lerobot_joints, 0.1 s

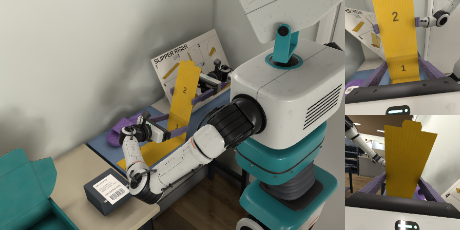R joints 29 12 -16 72 -70 82 -83, 493 11 179, -7 100 5, 100 7 0, 111. L joints 32 37 -44 78 -59 60 -87, 490 60 69, 7 -95 -31, -100 -7 -1, 111. Torso joints 401. Base. Camera -398 766 964, 63 -49 -60, -65 -76 -6
{"right_j1.pos": 29.0, "right_j2.pos": 11.7, "right_j3.pos": -16.1, "right_j4.pos": 71.8, "right_j5.pos": -70.4, "right_j6.pos": 82.2, "right_j7.pos": -83.0, "right_grip.pos": 86, "left_j1.pos": 31.9, "left_j2.pos": 37.1, "left_j3.pos": -44.0, "left_j4.pos": 78.5, "left_j5.pos": -59.4, "left_j6.pos": 60.2, "left_j7.pos": -87.4, "left_grip.pos": 86, "t1.pos": 400.6, "forward.pos": 0.0, "left.pos": 0.0, "turn_left.pos": 0.0}

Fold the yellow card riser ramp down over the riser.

{"right_j1.pos": 29.5, "right_j2.pos": 12.3, "right_j3.pos": -17.1, "right_j4.pos": 73.5, "right_j5.pos": -71.8, "right_j6.pos": 81.3, "right_j7.pos": -81.1, "right_grip.pos": 78, "left_j1.pos": 31.8, "left_j2.pos": 37.1, "left_j3.pos": -43.9, "left_j4.pos": 78.4, "left_j5.pos": -59.3, "left_j6.pos": 60.3, "left_j7.pos": -87.6, "left_grip.pos": 78, "t1.pos": 400.6, "forward.pos": -0.1, "left.pos": 0.0, "turn_left.pos": 0.0}
